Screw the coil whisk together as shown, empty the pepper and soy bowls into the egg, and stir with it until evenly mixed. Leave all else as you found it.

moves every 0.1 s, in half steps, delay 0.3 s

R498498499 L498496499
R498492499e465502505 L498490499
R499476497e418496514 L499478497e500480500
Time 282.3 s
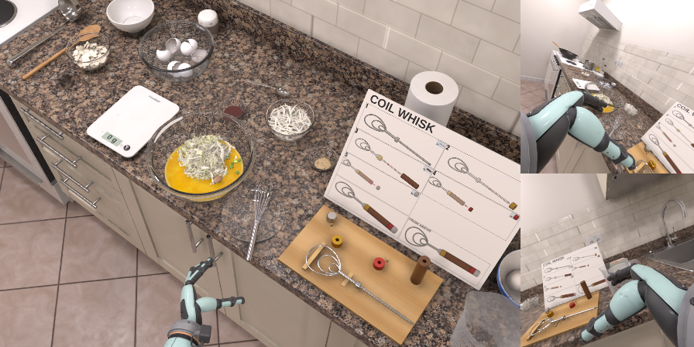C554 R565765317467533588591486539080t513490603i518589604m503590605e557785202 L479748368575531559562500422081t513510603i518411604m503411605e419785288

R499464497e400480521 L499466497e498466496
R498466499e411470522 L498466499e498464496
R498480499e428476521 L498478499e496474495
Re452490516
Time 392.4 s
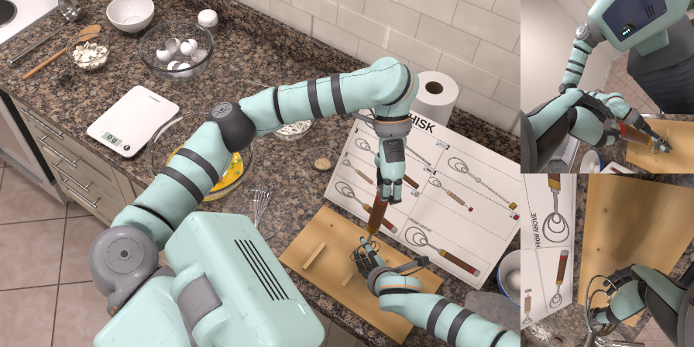C554 R551782402469512594504599489041t515514605i519572606m504564607e603724311 L553720399501600500486500599020t513477605i518445605m503445605e483696418

Lt500502500i500498500m500498500
Lt500503500i500497500m500497500
Lt500505500i500495500m500495500
hold
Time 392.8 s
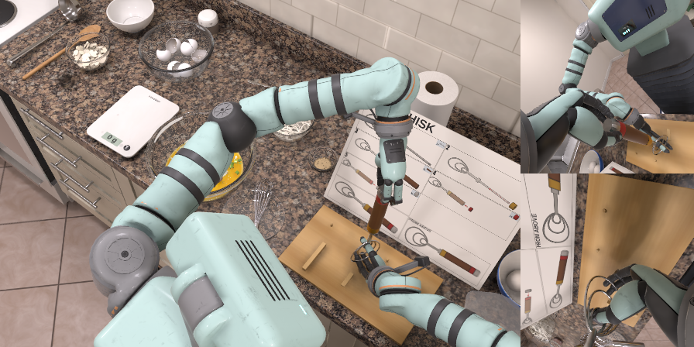C554 R551782402469512594504599489041t515514605i519572606m504564607e603724311 L553720399501600500486500599024t513479604i518443605m503443605e483696418

hold
hold
L497498498500476500500
L497498498500432500500
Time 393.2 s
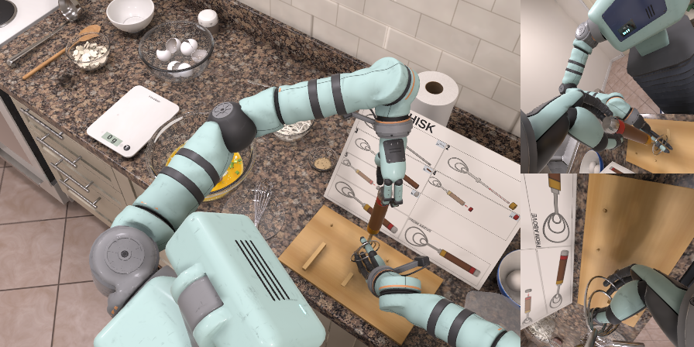C554 R551782402469512594504599489041t515514605i519572606m504564607e603724311 L553720399501600500486500599032t513483604i518438606m503439605e483696418

L494496499500402500500
L494496499500392500500
L494496499499390497500
L498496496499392497500
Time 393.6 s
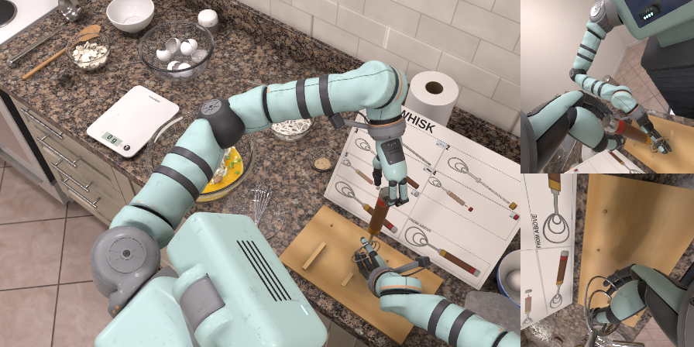C554 R552782402469511594504599489041t515514605i519572606m504564607e603724311 L554720399500600501454499589034t513484604i518437606m503438605e478697421

L499496495499392497500
L500496496499392497500
L500496496498392499500
L500496496500392500500
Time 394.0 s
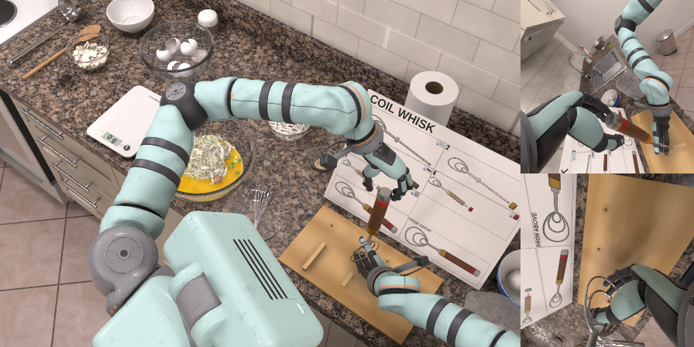C554 R551782402469512594504599489041t515514605i519572606m504564607e603724311 L553720399499600501403499526034t513484604i518437606m503438605e463691426

L499496497503392499500
L499496497503392499500
L499496497502390501500
L498494499502390501500
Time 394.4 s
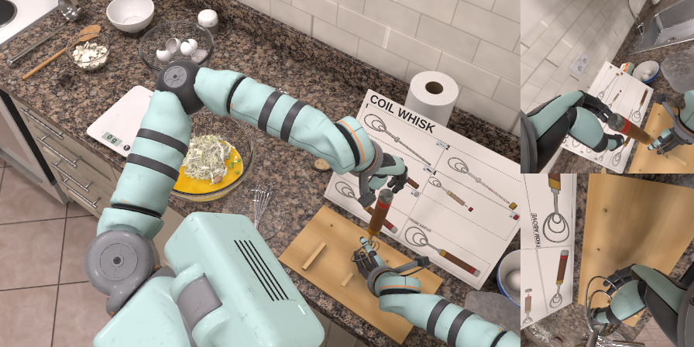C554 R551782402469511594504599489041t515515605i519572606m504564607e603724311 L553720399499600499416499447034t513484604i518437606m503438605e465674421

L498494499503390499500
L498496499503392502500e575472403
L497494498503416502500
L497494498503460499500
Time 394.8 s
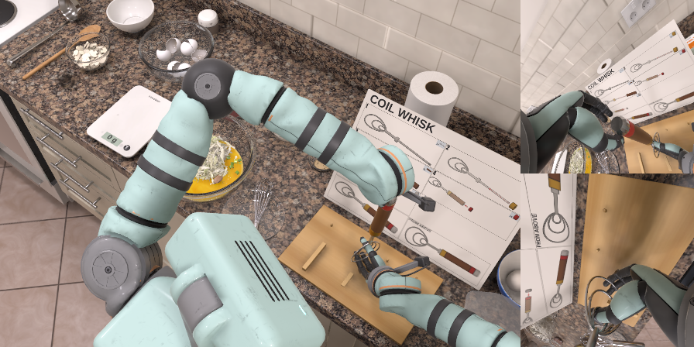C554 R551782402469511594504599489040t515515605i519572606m504564607e603724311 L553720399500600498483498402035t513484604i518437606m503438605e479657404

hold
Lt500499500
L496496500
L501496498500514500500
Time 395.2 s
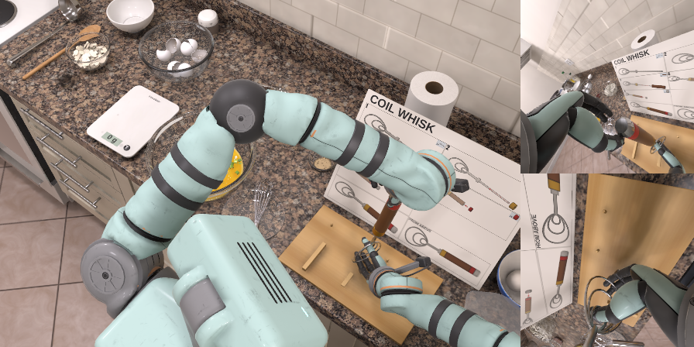C554 R552782402469511594503599489040t517515605i518572606m503563607e603724311 L554720399501600500531500405035t512485604i518437606m503438605e490653389

L507496500500540500500
L509498501500558500500t501499500
L510496499500562500500
L510496499500562500500t502498500e472530556
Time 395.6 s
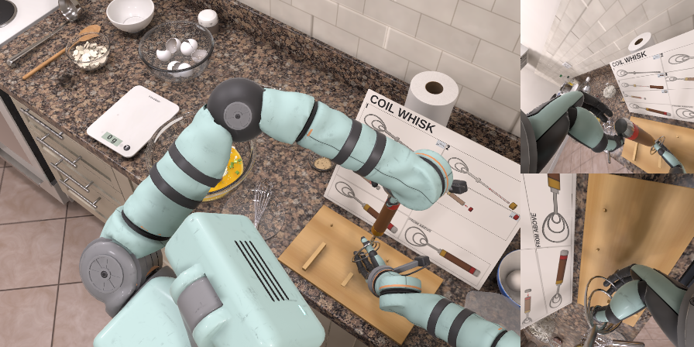C554 R551782402469512594503599489040t517515605i518572606m503563607e603724311 L554720399501600500527500404035t512485604i518437606m503438605e490653390

L509496496500562500500e470538559
L510496494500562500500
L509496492498562499500
L507496492499548497500
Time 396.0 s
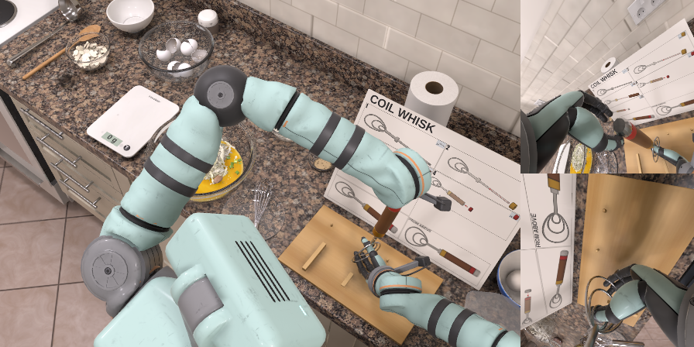C554 R551782402469512594503599489039t517516605i518572606m503563607e603724311 L557720399500600500481500402035t512485604i518437606m503438605e484657400

L502498497501522498500t501498500
L498498499
L497496498498500499500
hold
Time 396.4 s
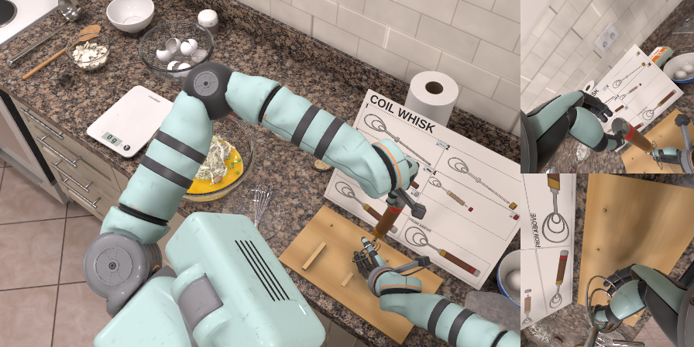C554 R551782402469512594503599489039t518516605i518572606m503563607e603724311 L559719398500600500441500419035t513484605i518437606m503438605e478665410

L498498499500500500500
L500500493t500499500i500506500m500505500
L503500479i500511500
L505500475t499500500i500506500m500505500
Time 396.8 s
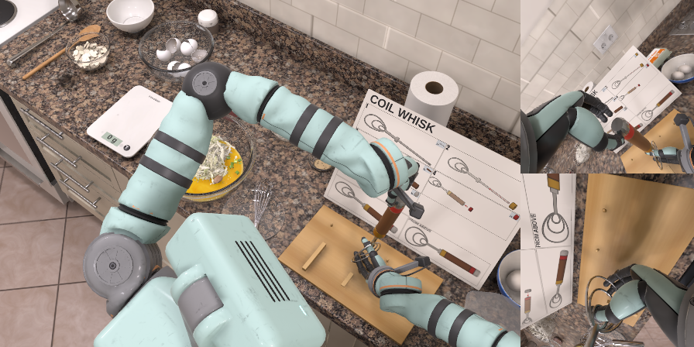C554 R551782402469512594503599489039t518516605i518572606m503563607e603724311 L559719397500600500439500421034t513484605i518437606m503438605e477665411

Li500506500m500505500
Lm500505500
Lt500495499i500503499m500501499
Lt501490498i500505498m500501499
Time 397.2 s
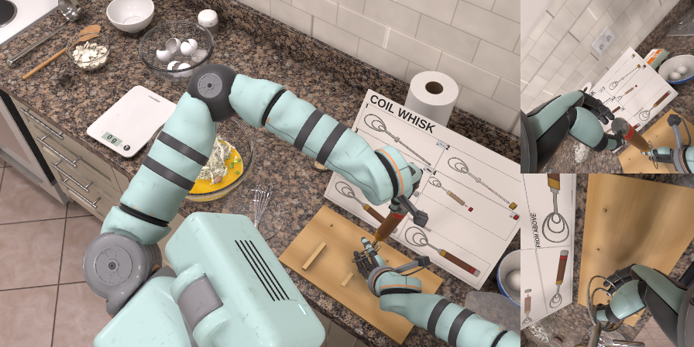C554 R551782402469512594503599489038t518517605i518572606m503563607e603724311 L560720394500600500439500421028t513484605i518445606m503442605e480665409

Lt501484497i499508497m500502498
Lt501484496i499508497
Lt501490498i500506498
Li500501500m500502500
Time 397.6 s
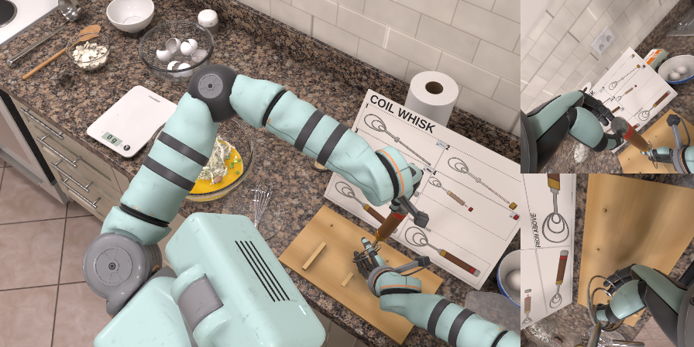C554 R551782402469512594503599489037t518518605i518572606m503563607e603724311 L561720394500600500439500421021t513481604i518449604m503446605e480665409

Rt501507499i500497500m500497500 Lt500499501i500500501
Rt500502500i500497500m500496499 Lt499505503i500493503m500500502
L496494500500498500500t499507502m500497501
Ri499496500 L495482501500488500500t499509502i501491502m500494501
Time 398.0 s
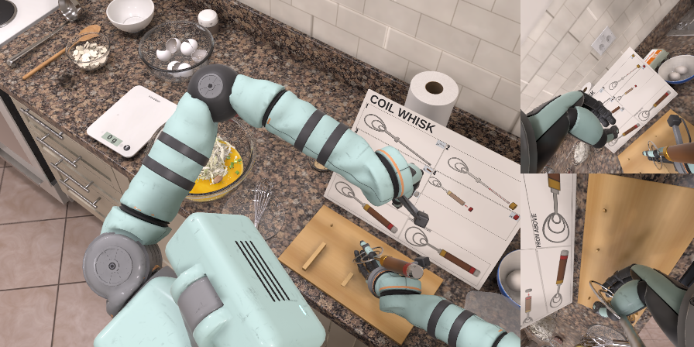C554 R551782402469511594503599490023t515526604i518565606m504560607e603725311 L561720394500600500439500421006t514470602i517455603m503448604e480665409

Ri499495500m501494499 L491470504500476500500t500511501i500488501m500490501
R498496499492500498500 L486464504503470499500t500512500i500486500m500488500
R497498501484502495500 L486466504503468499500i500488500m500490500
R494498503481502493500 L488472505500468500500t500506500
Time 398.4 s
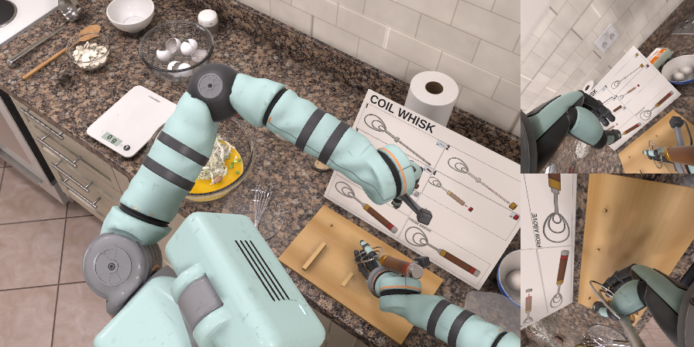C554 R551782402469511594504599490024t515526604i518565606m504560607e603725311 L560719394500600500443500418016t513476604i518448605m503446605e480663408

R494498503481500493500 L488478505500468500500
R495498504481500493500 L487484506503470499500
R495498504481500493500 L487490506502470501500
R496496502481500493500 L488494505502468501500
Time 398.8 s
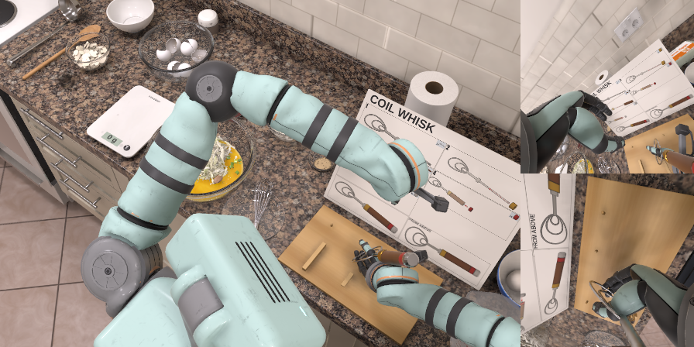C554 R551782402470521593506598480024t515525604i518564607m504559608e602719316 L558712396500600500466501406041t512487604i518434606m503434605e481656402

R495496501481502493500 L489496503503468499500
R496498502479502492500 L488496505503470499500
R494498503481500493500 L486496504502470501500
R495496504481500493500 L487496506500468500500
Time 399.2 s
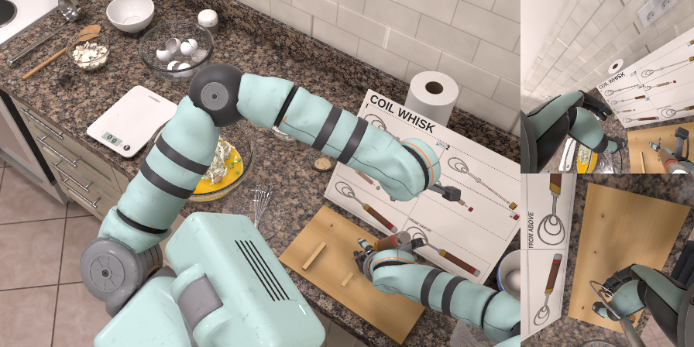C554 R551783403471535589510594466024t515525604i518564607m504559608e600711323 L556710397500600502490502401042t512488605i518433606m503433605e483651396

R495498504480500495500 L488498505501468498500
R495498504481502493500 L488498505502470501500
R494498503481502493500 L489496503502472501500
R494498503482500494500 L492496502503482499500
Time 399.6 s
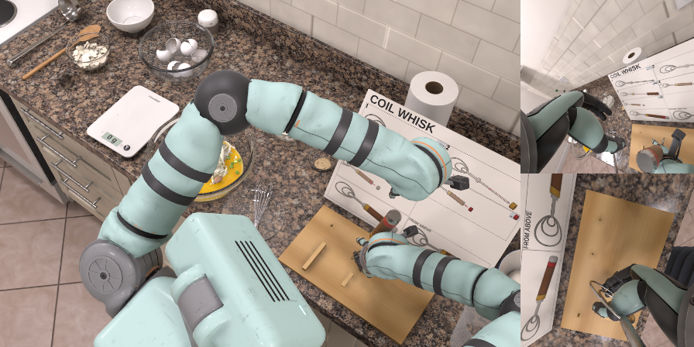C554 R551784404473549583514587453024t515525604i518564607m504559608e595704330 L554710399500600502514502401042t512488605i518433606m503433605e486649390

R496496502482500494500
R497496501489500496500 L497496498500498500500
R496496500
hold
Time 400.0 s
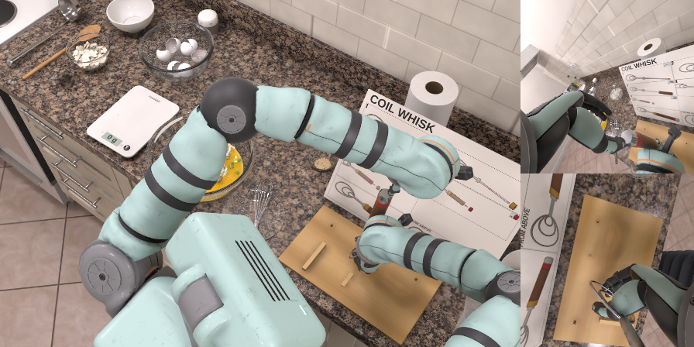C554 R550785405476561575517579441024t515525604i518564607m504559608e590700336 L552710400499600503531504405042t512488605i518433606m503433605e488648385

hold
L499514502
L500528504499500502500e511522518
L499530502
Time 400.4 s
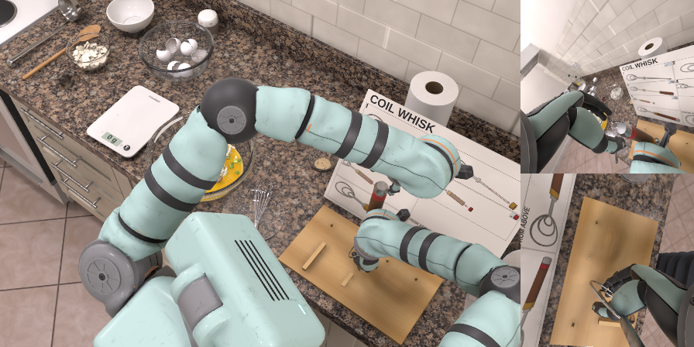C554 R550785405476564573518577438024t515525604i518564607m504559608e588700338 L552710400499600503531503405042t512488605i518433606m503433605e488648385

L499526502
L497520501
L497516498
L497508498
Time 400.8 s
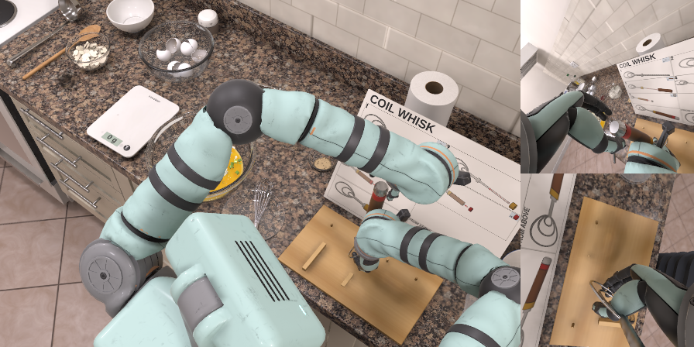C554 R550785405477564573518577438024t515525604i518564607m505559608e588700338 L553716400498600503531503405042t512488605i518433606m503433605e490651387

hold
hold
Lt500496500i500503500m500503500
L497496498t500490500i500509500m500508500
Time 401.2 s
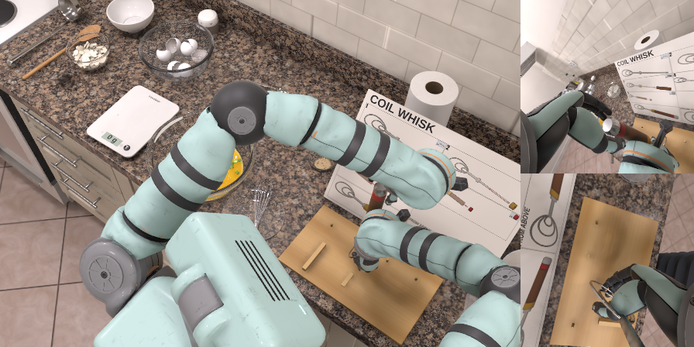C554 R550785405477564573518577438024t515525604i518564607m505559608e588700338 L553719401498600503531503405042t512488605i518433606m503433605e491652388

Lt500487500i500513500m500512500
Lt500489500i500512500m500512500
Lt500496499i500503499m500501500
Lt501492498i500506498m500501499
Lt501486496i499509497m501502498
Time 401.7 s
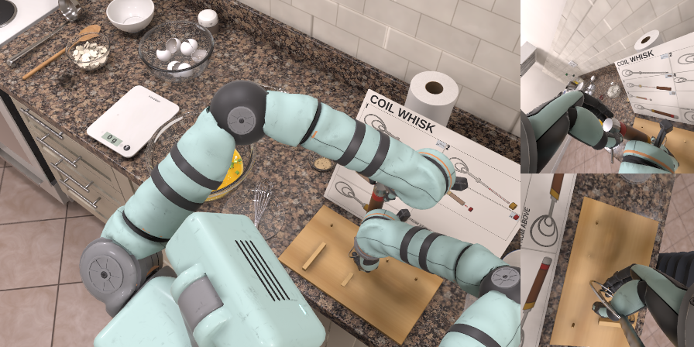C554 R550785405477564573518577438024t515525604i518564607m505559608e588700338 L553719401498600503531503405024t512479605i518443606m503442605e491652388

L497496498500508500500t501486496i499510497m501504498
L497496498497546501500t501486496i499511497m500505499
L497496498496584502500m500505499
L496498500499600502500
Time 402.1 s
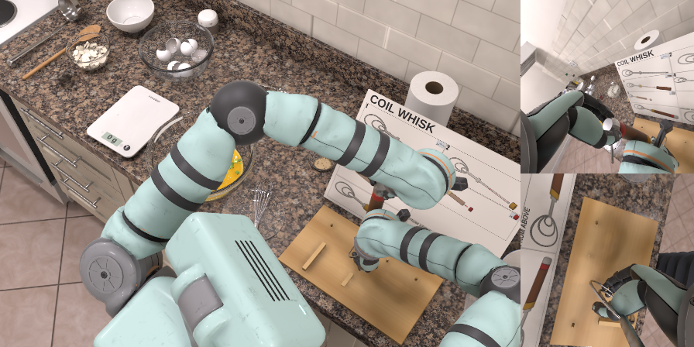C554 R550785405477564573518577438024t515525604i518564607m505559608e588700338 L553719400498600503530503405020t513476604i518444605m503443605e491652388

L495498501497606501500e428556604
L496496500496606502500
L496496500497604501500
L498498499497606501500
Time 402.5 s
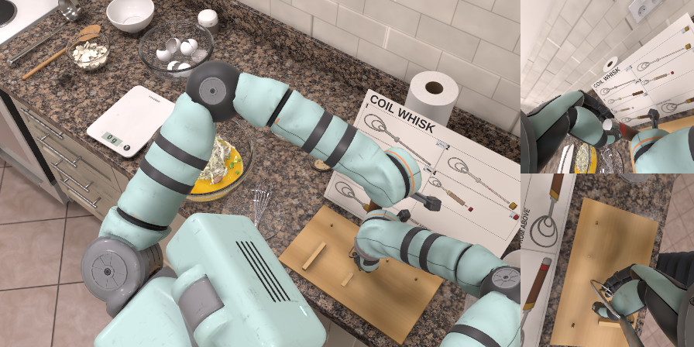C554 R550785405477564573518577439024t515525604i518564607m505559608e589700337 L553719400498600502469502405019t513476604i518445605m503444605e481655401

L498498499499606502500
L498496499499606502500
L498496499497598501500
L498496499497560498500
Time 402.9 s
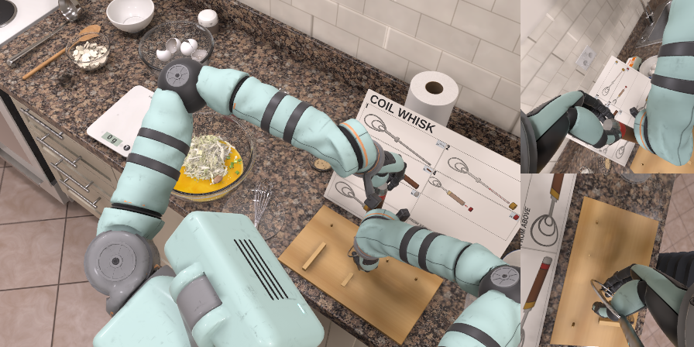C554 R550785405477564573518577438024t515525604i518564607m505559608e589700337 L552719400497600502410499457019t513476604i518445605m503444605e466671420

L500496500498522499500
Lt499488497i500508498m500503499
Lt499491497i500507498
hold
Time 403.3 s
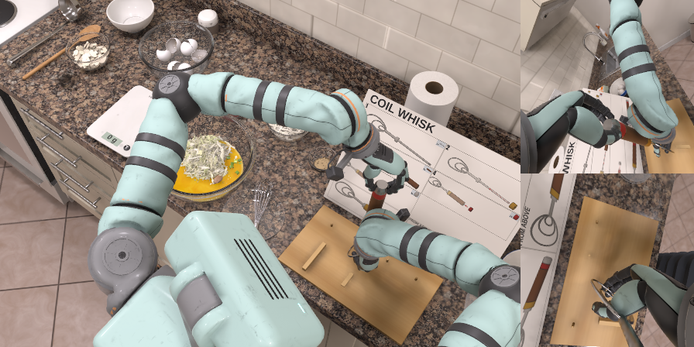C554 R549785405477564573518577438024t515525604i518564607m505559608e589700337 L552719401499600503401499512019t513476604i518445605m503444605e461685426

hold
L499498497
hold
L499496497
hold
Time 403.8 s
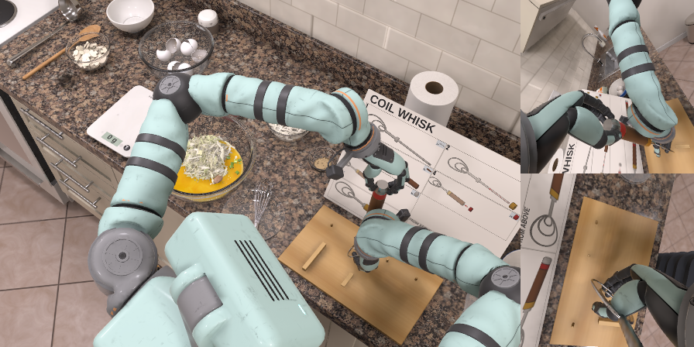C554 R550785405477564573518577438024t515525604i518564607m505559608e589700337 L552719401499600503401498512019t513476604i518445605m503444605e461685426

hold
L499496497499536502500
L499496497499572502500
L500496500499584502500t499489497m501503499
L500498500499586502500t499487497i499508498m501504499
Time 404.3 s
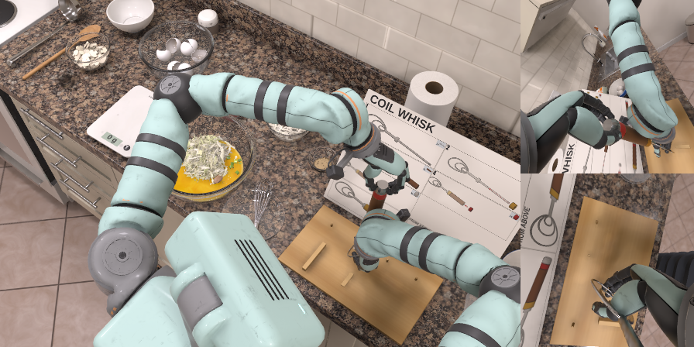C554 R549785405477564573518577438024t515525604i518564607m505559608e589700337 L552719401498600503401498516019t513476604i518445605m503444605e461685426

L499496497499586502500t499486496i499509497m501504498
L500496496498586503500
L500496493498586503500
L500496493499580502500e572506461
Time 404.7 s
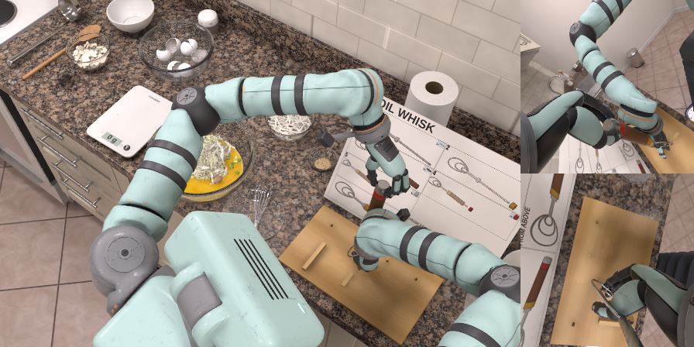C554 R549785405477564573518577438024t516525604i518564607m505559608e589700337 L552719401498600503425497566019t513476604i518445605m503444605e468693425

L500496496500550500500
L499496497502518501500
Lt500489497i500507498m500504499
Lt500491498i500506499m500503499
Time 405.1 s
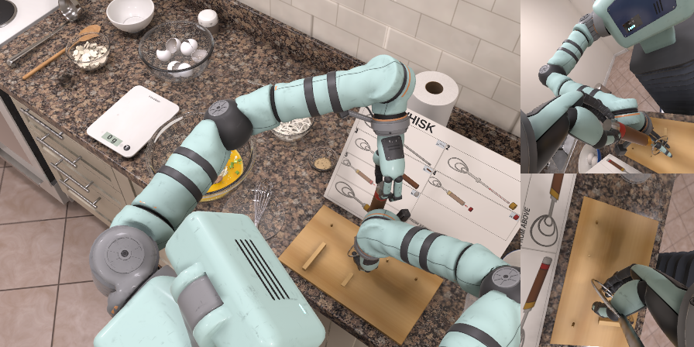C554 R550785405476564573518577439024t516525604i518564607m504559608e589700337 L553719401499600502478498598019t512476604i518446605m503444605e482696419

hold
hold
Lt500495499i499503499m500502499
Lt500499500i500500499m500501500
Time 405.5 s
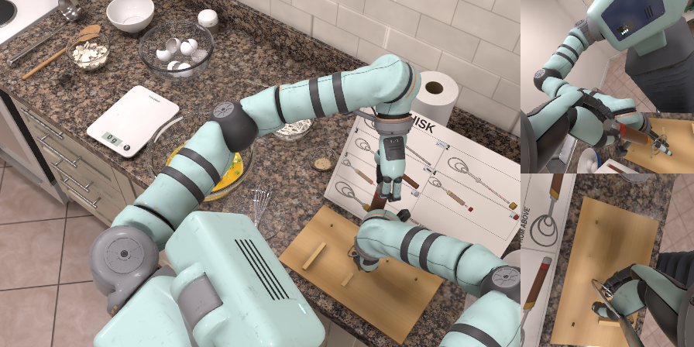C554 R550785405476564573518577439024t516525604i518564607m504559608e589700337 L553719401498600503486497599019t512476604i518445605m503444605e484695418

Lt500501500i500499500m500499500
Lt500501500i500498500m500498500
Lt500502500i500498500m500497500
Lt500503500i500497500m500497500
Lt500509500i500491500m500492500
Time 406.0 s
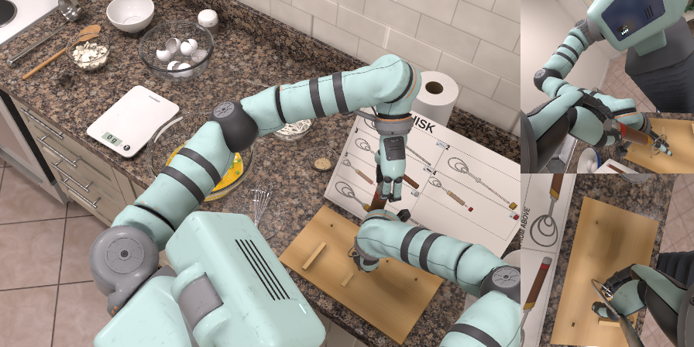C554 R550785405476564573518577439024t516525604i518564607m504559608e589700337 L553719401498600503486497599022t513478605i518444605m503443605e484695418

Li500492500m500494500
hold
Li499498500
hold
